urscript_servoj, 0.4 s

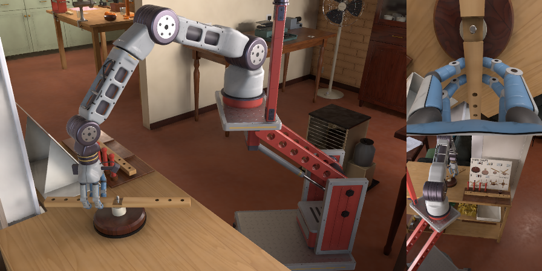R joints -38 65 76 1 41 -49, 748 412 819, -2 0 -100, 6 100 0, 24, tips 19 -20 146, 18 20 146, -18 20 146, -18 -20 146. Torso joints 510. Base. Camera 471 1413 1548, -6 -89 -45, -100 6 1
servoj([-0.6634, 1.1293, 1.3232, 0.0203, 0.7087, -0.8617])
rq_move(207)
set_thumb([0.019, -0.020, 0.146])
set_index([0.018, 0.020, 0.146])
set_middle([-0.018, 0.020, 0.146])
set_ring([-0.018, -0.020, 0.146])
set_torso([0.510])
set_base([0.000, 0.000, 0.0000])

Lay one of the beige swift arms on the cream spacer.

servoj([-0.6634, 1.1296, 1.3233, 0.0204, 0.7080, -0.8704])
rq_move(209)
set_thumb([0.019, -0.021, 0.146])
set_index([0.018, 0.020, 0.147])
set_ring([-0.018, -0.021, 0.146])
set_base([0.000, 0.000, -0.0003])
